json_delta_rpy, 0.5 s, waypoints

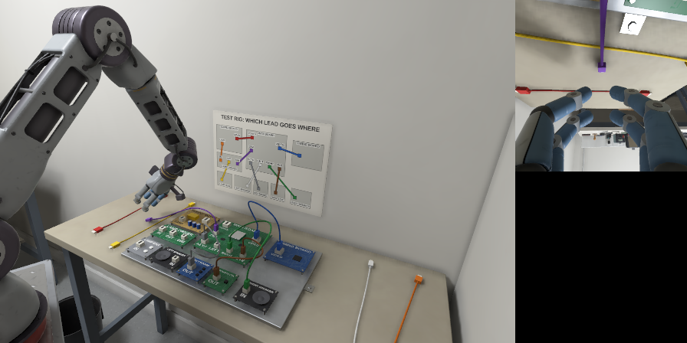R 680 345 75, -35 53 -77, -84 -55 1, 22, tips 18 -19 146, 18 19 147, -18 19 146, -18 -20 146. Base. Camera 435 -581 531, 57 74 -35, 80 -60 3

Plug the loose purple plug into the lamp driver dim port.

{"arm": {"position": {"x": -5.9, "y": 4.8, "z": -51.3}, "rotation": {"roll": -4.5, "pitch": -3.3, "yaw": -0.9}, "thumb": {"thumb_x": 0.0, "thumb_y": 0.1, "thumb_z": -0.2}, "index": {"index_x": 0.0, "index_y": 0.0, "index_z": -0.1}, "middle": {"middle_x": 0.0, "middle_y": -0.1, "middle_z": 0.0}, "ring": {"ring_x": 0.0, "ring_y": -0.3, "ring_z": 0.0}}}
